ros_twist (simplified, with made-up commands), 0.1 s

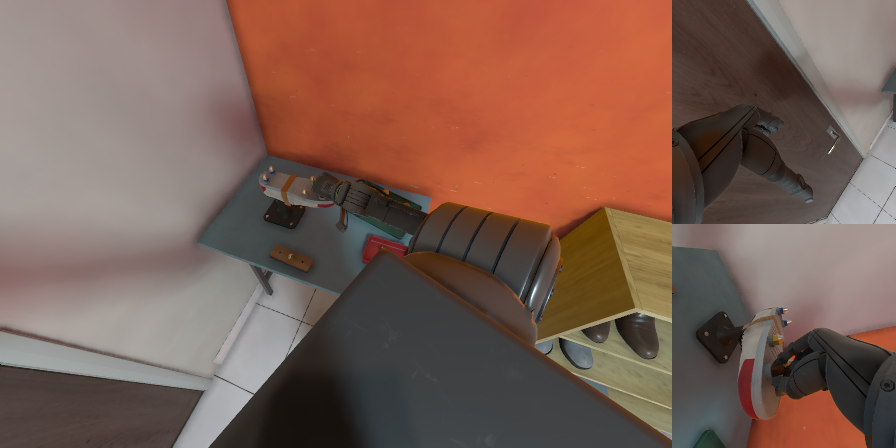R 466 -431 957, 40 -45 -80, 91 29 30, 0, tips 12 30 103, 21 51 107, 4 33 101, -8 35 47, -18 35 43. L 366 433 1553, 0 0 -100, -100 0 0, 81, tips 13 10 103, 18 -89 104, 3 -89 105, -11 -90 102, -24 -88 86. Base. Head -50 54. Camera 99 -57 1523, 38 -44 -81, -76 -65 0

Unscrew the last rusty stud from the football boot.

right_twist: {linear: {x: 0.005, y: -0.003, z: -0.003}, angular: {x: 0.00, y: 0.01, z: 0.11}}
right_gripper: {position: 0.002}
right_thumb: {thumb_x: 0.000, thumb_y: -0.021, thumb_z: 0.003}
right_index: {index_x: 0.000, index_y: 0.021, index_z: -0.007}
right_middle: {middle_x: 0.000, middle_y: 0.000, middle_z: 0.000}
right_ring: {ring_x: 0.000, ring_y: 0.000, ring_z: 0.000}
right_little: {little_x: 0.000, little_y: 0.000, little_z: 0.000}
left_twist: {linear: {x: 0.000, y: 0.000, z: 0.000}, angular: {x: 0.00, y: 0.00, z: 0.00}}
left_gripper: {position: 0.081}
left_thumb: {thumb_x: 0.000, thumb_y: 0.000, thumb_z: 0.000}
left_index: {index_x: 0.000, index_y: 0.000, index_z: 0.000}
left_middle: {middle_x: 0.000, middle_y: 0.000, middle_z: 0.000}
left_ring: {ring_x: 0.000, ring_y: 0.000, ring_z: 0.000}
left_little: {little_x: 0.000, little_y: 0.000, little_z: 0.000}
cmd_vel: {linear: {x: 0.000, y: 0.000}, angular: {z: 0.00}}
head: {pan: 0.00, tilt: 0.00}
